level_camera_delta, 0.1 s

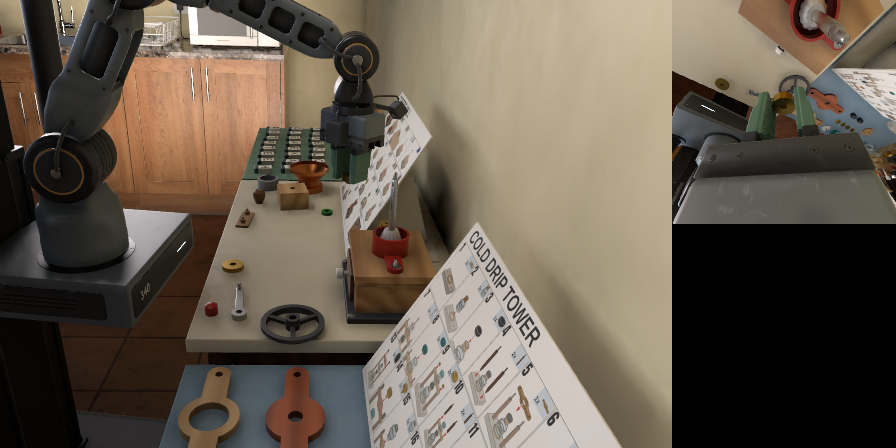R 33 311 907, 0 100 0, 75 0 -66, 26. Base. Camera 547, 1 41 91, 100 -3 0

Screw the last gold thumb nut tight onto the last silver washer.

R549517462500498499475
